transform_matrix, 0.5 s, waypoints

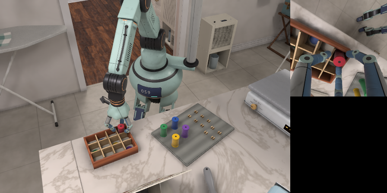R 470 -17 58, -1 -1 -100, -63 77 0, 46, tips 0 -31 146, 27 15 146, -28 16 147. Base. Camera 1156 312 882, -72 -22 -65, -28 96 -2
matrix: -0.773 -0.634 -0.010 0.470 -0.634 0.773 -0.011 -0.017 0.015 -0.002 -1.000 0.058; gripper: 0.046; thumb: 0.000 -0.031 0.146; index: 0.027 0.015 0.146; middle: -0.028 0.016 0.147
base: 0.000 0.000 0.000

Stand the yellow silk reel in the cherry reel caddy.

matrix: -0.773 -0.634 0.017 0.470 -0.634 0.773 -0.007 -0.013 -0.009 -0.016 -1.000 0.085; gripper: 0.045; index: 0.026 0.015 0.146; middle: -0.027 0.016 0.147
